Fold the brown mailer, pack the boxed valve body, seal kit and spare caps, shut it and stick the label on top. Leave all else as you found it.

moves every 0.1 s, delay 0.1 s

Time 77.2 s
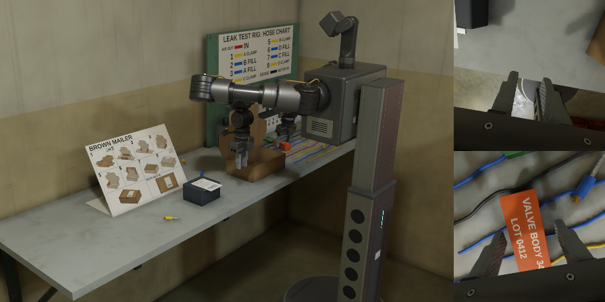C520 R579728894487597520583500556065e638623883 L518700744500600500567500574030e479605706

R499504501500500500469
hold
R500501500
hold
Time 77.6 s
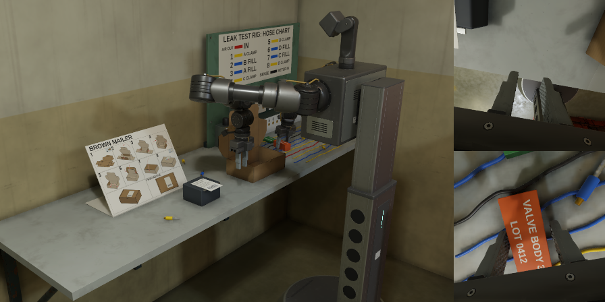C520 R579729894487597520583500556046e637624883 L518700744500600500567500574030e479605706

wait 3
R501500500500500500490
hold
hold
R500500500
hold
hold
R500489500
R500476500e503481503
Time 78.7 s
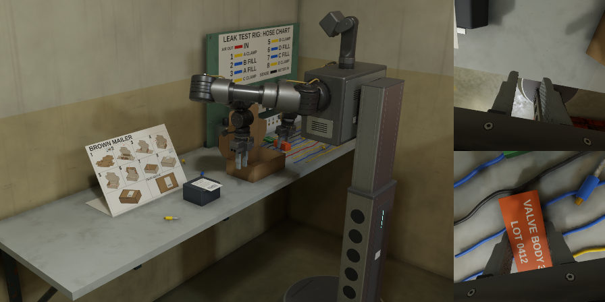C520 R579729894487597520583500556040e637624883 L518700744500600500567500574030e479605706

R499464500
R500459498 L500500499
R500457494
R501462487500499500500
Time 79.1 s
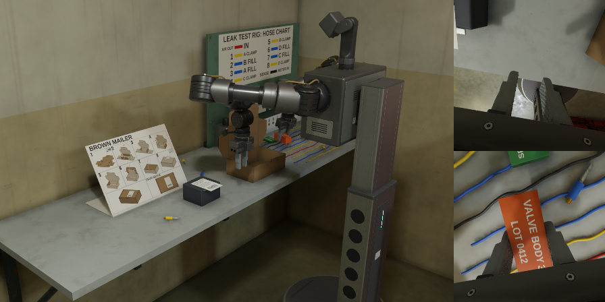C520 R579716894487597520583500556040e640615885 L518700745500600500567500574030e479606706

R501473471500496500500
R502485455500495500500
R503492445500494499500
R503494442500493499500e480494495
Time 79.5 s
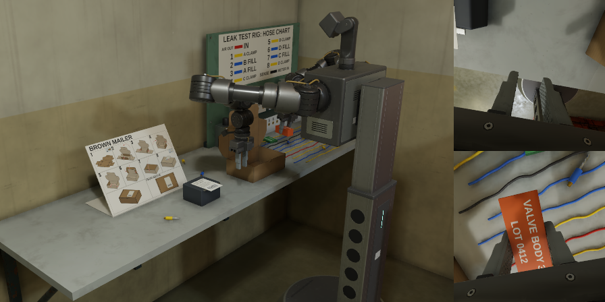C520 R579705883486597519580500560040e641608885 L518700745500600500567500574030e479606706

R502494443500493500500e475493493
R502495443500494500500
R503495442499494500500
R503495442499493500500
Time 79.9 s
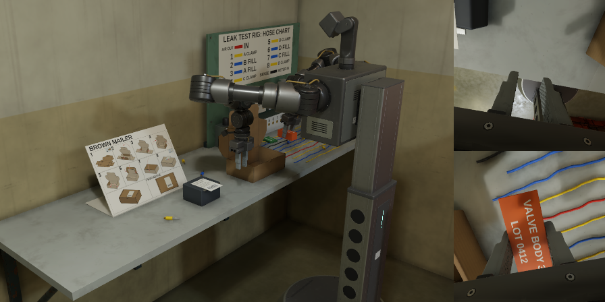C520 R581703858484597518574499567040e630606882 L518701745500600500567500574030e479606706

R503495443500493500500e450494476
R502495446500494500500e445484468
R502496467e464486476
R502498487e487494490
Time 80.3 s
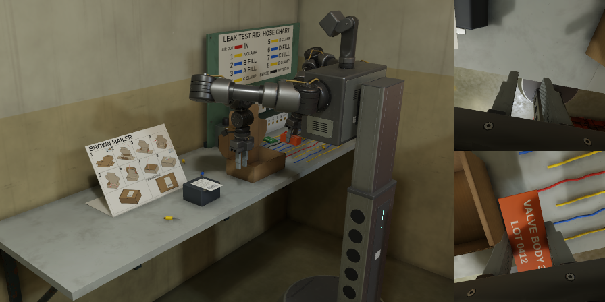C520 R582701834482597516567500574040e610603872 L518700745500600500567500574030e479606706

Re500498500
hold
hold
hold
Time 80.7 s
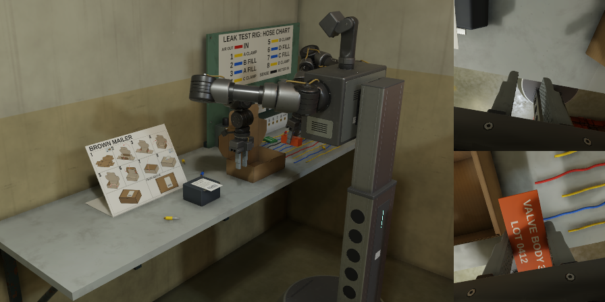C520 R582701831482597516567500574040e607602870 L518700745500600500567500574030e479605706

hold
R499498499 L500500498
R499497499 L500499498
hold
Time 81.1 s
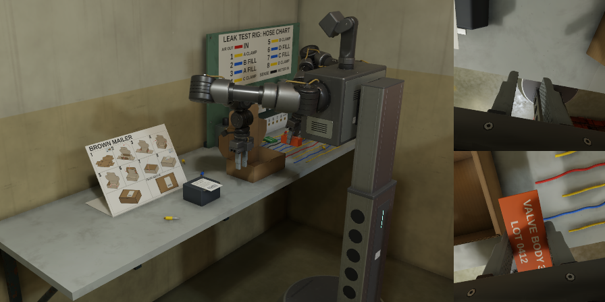C520 R582701830483597516567500574040e607602870 L518701744500600500567500574030e479606706

L500500499
hold
hold
hold
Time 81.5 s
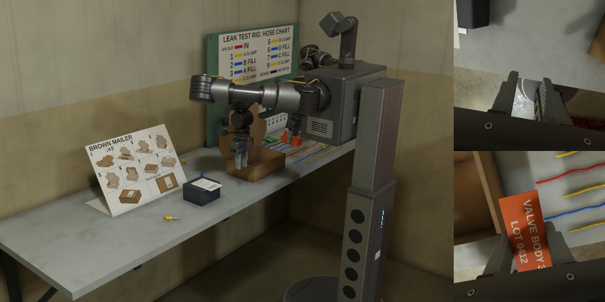C520 R582700830483597516567500574040e607601869 L518701744500600500567500574030e479606706

B498500500
B496500500
B496500500
hold
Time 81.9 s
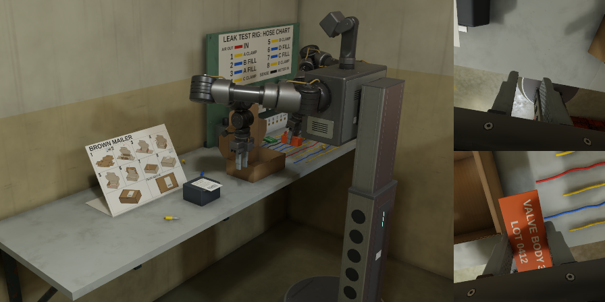C520 R582700830483597516567500574040e607601869 L518701743500600500567500574030e479606705

hold
hold
R500499500
hold
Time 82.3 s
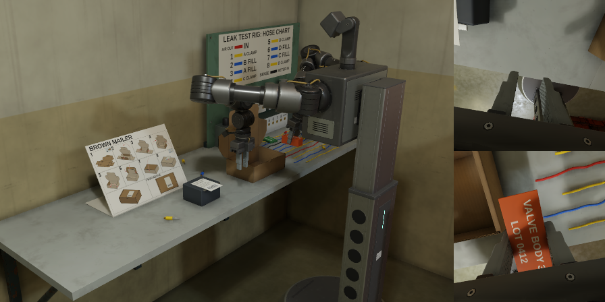C520 R583700830483597516567500574040e608601869 L518701743500600500567500574030e480606705

hold
hold
R500499500
hold
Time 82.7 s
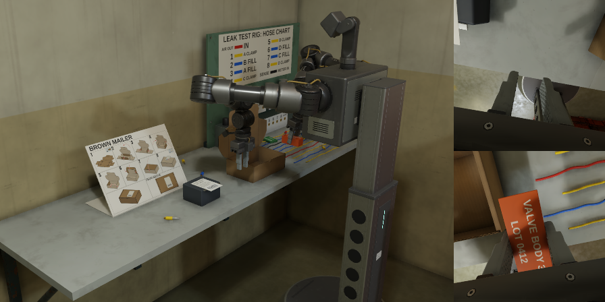C520 R583700829482597516567500574040e607601868 L519700743500600500567500574030e480606705

R498499498
R482499489
R462501478
R451502472
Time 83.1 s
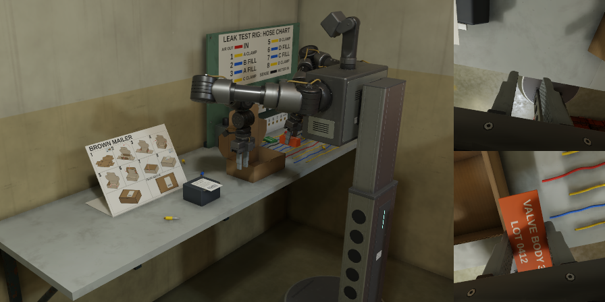C520 R578700826482597516567500574040e605602867 L519700743500600500567500574030e480606705

R449501471
R451501473e468502466
R452501473e470504465
R452501473e473504465
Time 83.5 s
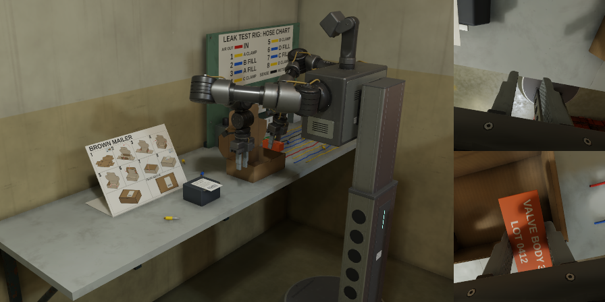C520 R555702814483597516567499574040e589603853 L518701743500600500567500574030e480606705

R452501473e475505464
R451501473e477506463
R453501474e478505460
R470500483e486505473
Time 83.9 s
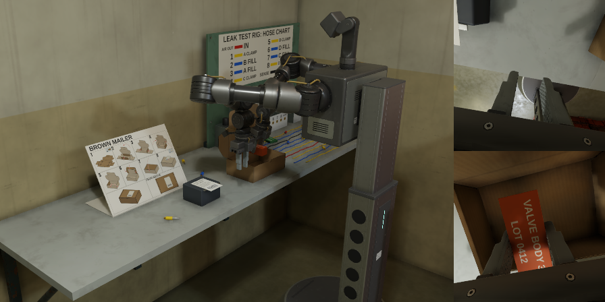C520 R534703802483597516567500574040e578606837 L518701743500600500567500574030e480606705

R489498494e495502490
hold
R502498502500500501500
hold
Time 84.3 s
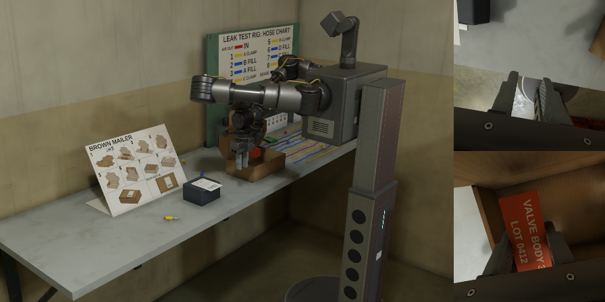C520 R529703799482597516567500574040e575607830 L519701743500600500567500574030e480606705

R500501500
R500514500
R501528500
R502534500
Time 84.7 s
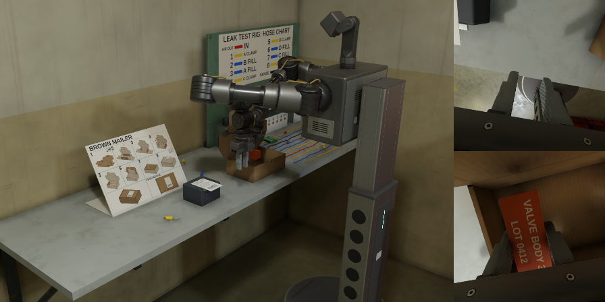C520 R529708799482597516567500574040e575609830 L518701743500600500567500574030e480606705

R501534500
R500531499e501530497
R500529499e503531499
R501520500e502520499
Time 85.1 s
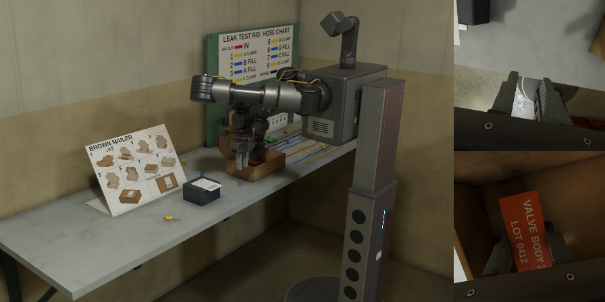C520 R529723799482597516567500574040e574622828 L518701743500600500567500574030e480606705

R501510501
R501504500
R501504499500500500510
hold
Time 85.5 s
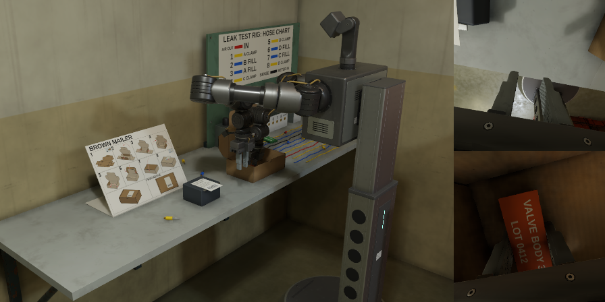C520 R529728800482597516567500574040e575628828 L518701743500600500567500574030e480606705

R500500500
hold
hold
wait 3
R502500501
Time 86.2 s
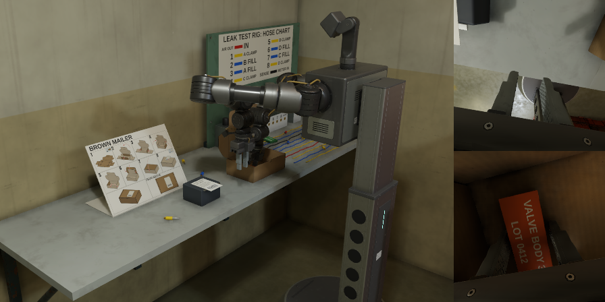C520 R529728799482597516567500574050e575628827 L519701743500600500567500574030e480606705

hold
R501500501
hold
hold
R500487499
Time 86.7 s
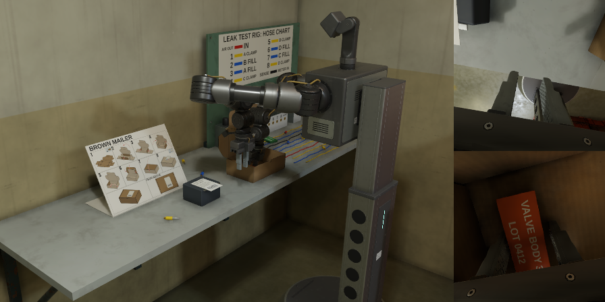C520 R530728800482597516567500574050e575628828 L519701743500600500567500574030e480606705

R499474499
R499462500
R500456501501500500530
R505454505
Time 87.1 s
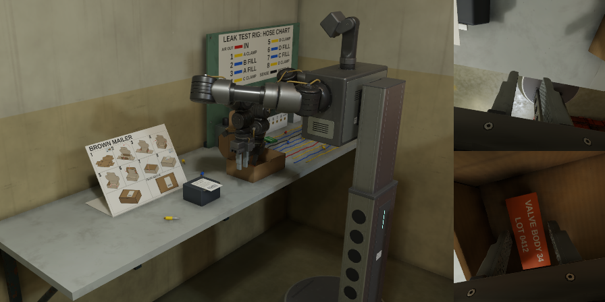C520 R529719800482597516567500574050e575622830 L518701743500600500567500574030e480606705

R513459511
R526469522500500501500e514464525
R538481532e522466534
R546487539501500500500
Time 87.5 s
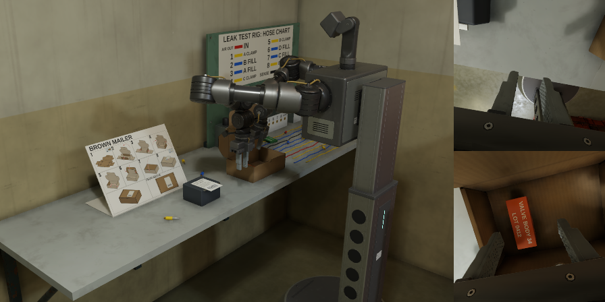C520 R535701804481597517567500574079e578607837 L518701743500600500567500574030e480606705

R548490542
R546491544501501500500
R544493546
R541494548e548491541
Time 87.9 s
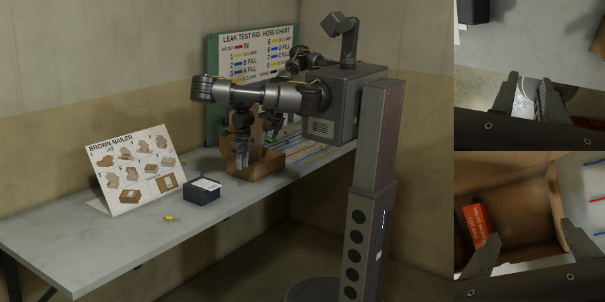C520 R554696822480596518567500574080e593599855 L519701743500600500567500574030e480606705

R539495550501500501500e554491540
R539495550
R538495550501501501500
R538495551
